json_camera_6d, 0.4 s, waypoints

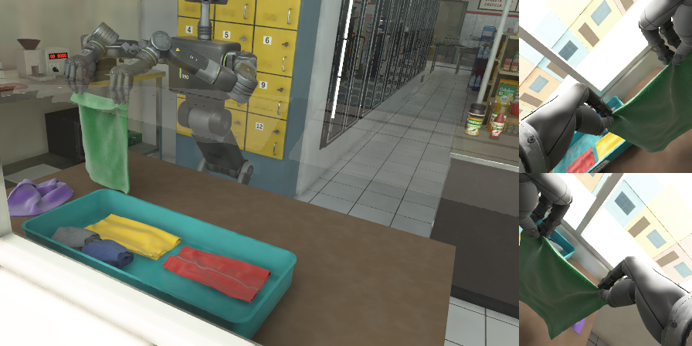R -582 -269 1350, -21 97 13, -24 8 -97, 0, tips 16 37 125, 22 51 126, 7 51 126, -13 47 122, -28 49 109. L -434 -226 1283, -21 97 14, 57 1 82, 1, tips 16 -37 125, 21 -52 126, 5 -53 126, -12 -47 122, -27 -49 109. Base. Camera 1463, 9 -92 -38
{"right": {"position": [-0.582, -0.269, 1.350], "rotation": [0.947, 0.234, -0.220, -0.245, 0.080, -0.966], "gripper": 0.000, "thumb": [0.016, 0.037, 0.125], "index": [0.022, 0.051, 0.126], "middle": [0.007, 0.051, 0.126], "ring": [-0.013, 0.047, 0.122], "little": [-0.028, 0.049, 0.109]}, "left": {"position": [-0.434, -0.226, 1.283], "rotation": [-0.792, -0.253, 0.556, 0.572, 0.012, 0.820], "gripper": 0.001, "thumb": [0.016, -0.037, 0.125], "index": [0.021, -0.052, 0.126], "middle": [0.005, -0.053, 0.126], "ring": [-0.012, -0.047, 0.122], "little": [-0.027, -0.049, 0.109]}, "base": [0.000, 0.000, 0.000]}

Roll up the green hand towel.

{"right": {"position": [-0.582, -0.270, 1.350], "rotation": [0.947, 0.234, -0.221, -0.245, 0.079, -0.966], "gripper": 0.000, "thumb": [0.020, 0.075, 0.105], "index": [0.019, 0.030, 0.116], "middle": [0.005, 0.041, 0.120], "ring": [-0.013, 0.048, 0.122], "little": [-0.027, 0.050, 0.109]}, "left": {"position": [-0.433, -0.226, 1.283], "rotation": [-0.792, -0.252, 0.556, 0.572, 0.012, 0.820], "gripper": 0.000, "thumb": [0.019, -0.074, 0.105], "index": [0.019, -0.030, 0.116], "middle": [0.005, -0.043, 0.120], "ring": [-0.012, -0.048, 0.122], "little": [-0.028, -0.048, 0.109]}, "base": [0.000, 0.000, 0.000]}
